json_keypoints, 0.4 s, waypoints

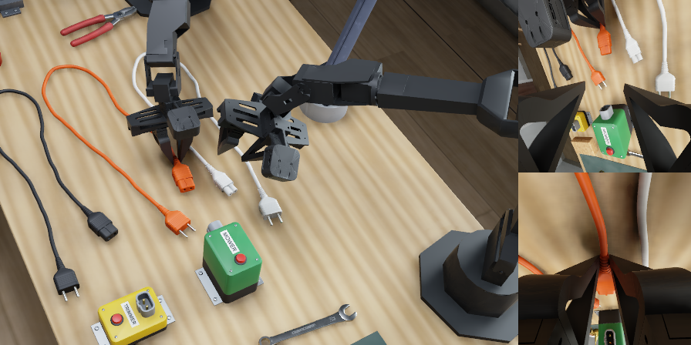R 336 -42 17, 9 34 -94, -96 27 1, 11. L 318 94 157, 32 -31 -89, -77 46 -44, 44. Camera 805 623 1039, -44 -43 -79, -77 63 10
{"right": {"points": [325.2, -83.3, 129.7, 350.7, -46.4, 17.3, 321.3, -38.0, 17.6]}, "left": {"points": [278.8, 131.2, 264.3, 292.9, 108.2, 143.1, 342.4, 78.8, 171.4]}}

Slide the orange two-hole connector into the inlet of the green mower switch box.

{"right": {"points": [361.6, -81.5, 158.9, 351.5, -36.5, 47.4, 327.9, -30.1, 55.0]}, "left": {"points": [273.2, 117.3, 245.0, 291.9, 86.9, 126.0, 344.1, 65.8, 156.9]}}
